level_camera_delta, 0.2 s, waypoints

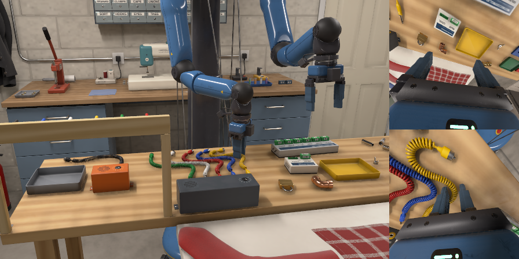R 163 483 1097, 0 100 0, 52 0 85, 26. L 400 271 981, 5 99 -13, 94 0 33, 94. Base. Camera 498, 0 34 94, 100 0 0

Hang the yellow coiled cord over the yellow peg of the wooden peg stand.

R500500499500500500474 L500500500 B500500500
